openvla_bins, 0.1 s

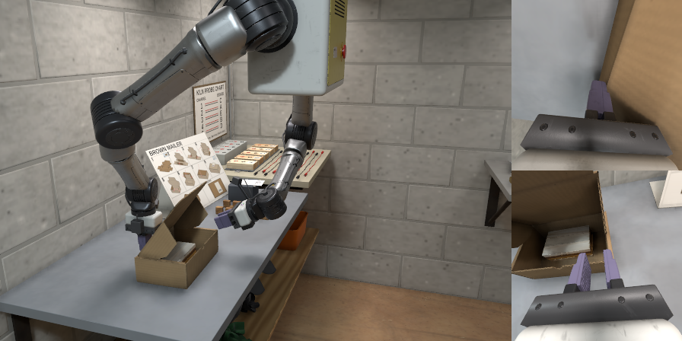R -105 155 1367, -88 33 34, 26 -27 93, 24. L -326 220 1300, -2 96 27, 96 9 -26, 0. Base. Camera 639, -1 -96 -27

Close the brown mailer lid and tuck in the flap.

134 123 118 145 115 112 0 128 128 128 128 128 128 0 128 128 128
